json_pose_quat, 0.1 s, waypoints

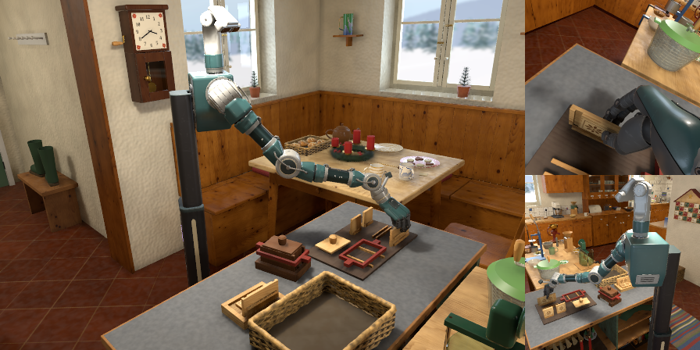R 675 -411 868, 22 14 -96, 51 -86 -1, 8, tips 15 33 125, 24 56 126, 6 56 126, -10 41 66, -21 39 59. Base. Camera -169 -1648 1632, 22 91 -35, 97 -25 -4
{"arm": {"position": [0.675, -0.411, 0.868], "rotation": [0.040, -0.955, -0.264, -0.127], "gripper": 0.008, "thumb": [0.015, 0.033, 0.125], "index": [0.024, 0.056, 0.126], "middle": [0.006, 0.056, 0.126], "ring": [-0.010, 0.041, 0.066], "little": [-0.021, 0.039, 0.059]}, "base": [0.000, 0.000, 0.000]}

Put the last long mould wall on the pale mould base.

{"arm": {"position": [0.676, -0.410, 0.869], "rotation": [0.036, -0.954, -0.266, -0.132], "gripper": 0.000, "thumb": [0.016, 0.040, 0.123], "index": [0.023, 0.055, 0.125], "middle": [0.006, 0.053, 0.124], "ring": [-0.010, 0.041, 0.065], "little": [-0.021, 0.040, 0.060]}}
